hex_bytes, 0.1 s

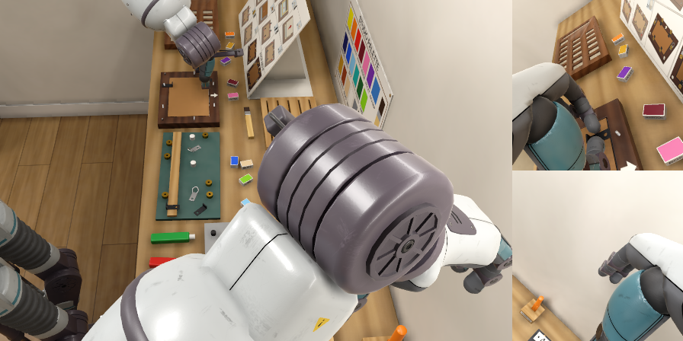R 163 448 233, 0 100 0, 94 0 34, 119, tips 21 -14 152, 30 130 154, 6 130 155. L -113 949 1129, 0 100 5, 21 5 -98, 0, tips 24 -42 133, 28 -70 135, 9 -56 81. Base. Camera 988, 3 76 64, 100 -4 0

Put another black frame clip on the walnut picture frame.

80080080080080080000080080080080080080080080080082D7F681A80080281CFFF800800800800800800800800800800800800
